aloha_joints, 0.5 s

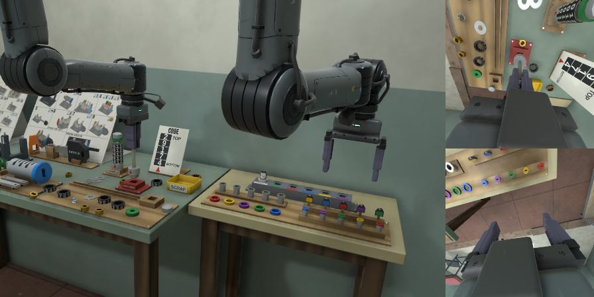R joints -4 -2 16 103 -2 -99 -14, 394 -345 993, 0 0 -100, 0 -100 0, 94. L joints 1 0 -2 90 42 -91 53, 420 285 945, 0 0 -100, 100 5 0, 8. Torso joints 677. Base. Camera -416 -399 1244, 87 40 -27, 43 -90 5
[0.014, 0.005, -0.041, 1.567, 0.735, -1.581, 0.927, 0.09, -0.071, -0.027, 0.284, 1.796, -0.040, -1.720, -0.246, 1.00, 0.677, 0.000, 0.000, 0.000]

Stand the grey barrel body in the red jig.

[0.023, -0.049, 0.021, 1.496, 0.715, -1.497, 0.912, 0.00, -0.071, -0.027, 0.284, 1.796, -0.040, -1.720, -0.246, 1.00, 0.677, 0.000, 0.000, 0.000]
